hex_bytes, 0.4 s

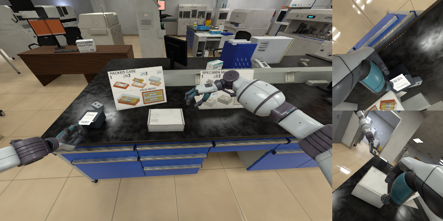R 171 460 579, -43 90 0, -90 -43 -2, 40, tips 21 28 153, 30 88 155, 6 88 155. L -518 533 426, 5 9 99, 0 -100 9, 12, tips 22 -35 153, 23 -81 154, 8 -54 93. Base. Camera 624, 0 67 74, 100 0 0

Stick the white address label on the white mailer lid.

800800800800800800A928008008008008008008008008008287A8A14800800800E5F800800800800800800800800800800800800
